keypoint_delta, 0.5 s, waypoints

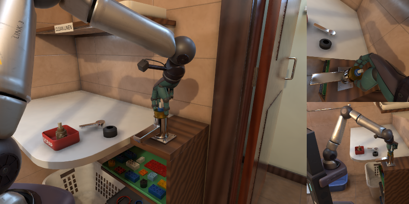R 24 219 618, 0 100 0, -32 0 95, 36, tips 4 22 123, 28 71 125, 7 74 125, -10 42 57, -22 41 52. Base. Camera 327, 0 29 96, 100 1 0

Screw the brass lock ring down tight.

R500500500485499512515499488t523547478i494477492m498475490r500500500l500500500 B500500500
